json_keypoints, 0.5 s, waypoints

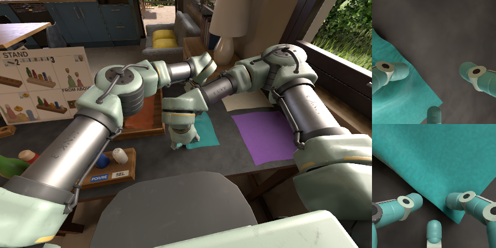R 416 -62 29, 30 -10 -95, -95 -15 -28, 31, tips 0 -23 147, 20 12 147, -20 12 146. L 634 -134 45, 40 6 -91, 91 13 41, 64, tips 0 40 147, 34 -20 146, -35 -20 147. Base. Head -10 48. Camera 104 -15 478, 65 -12 -75, -17 -98 0
{"right": {"points": [379.7, -50.6, 143.0, 439.7, -58.4, 36.3, 391.9, -66.1, 21.9], "thumb": [0.0, -23.2, 146.6], "index": [20.2, 11.8, 146.9], "middle": [-20.0, 11.8, 146.4]}, "left": {"points": [585.7, -141.4, 154.7, 671.9, -129.1, 62.1, 596.0, -139.6, 28.0], "thumb": [0.0, 40.1, 146.9], "index": [34.5, -19.9, 146.4], "middle": [-34.5, -19.8, 146.7]}, "base": [0.0, 0.0, 0.000], "head": [-0.175, 0.839]}

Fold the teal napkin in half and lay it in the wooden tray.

{"right": {"points": [379.1, -52.1, 133.7, 439.9, -62.0, 27.7, 392.1, -70.6, 13.2], "index": [20.2, 11.6, 147.0], "middle": [-20.5, 12.1, 146.8]}, "left": {"points": [588.6, -153.1, 139.6, 675.8, -139.0, 48.1, 600.2, -151.3, 12.9], "thumb": [0.0, 40.2, 146.9], "index": [34.6, -19.6, 146.3], "middle": [-35.0, -20.4, 146.6]}, "base": [0.0, 0.1, 0.000], "head": [-0.176, 0.839]}
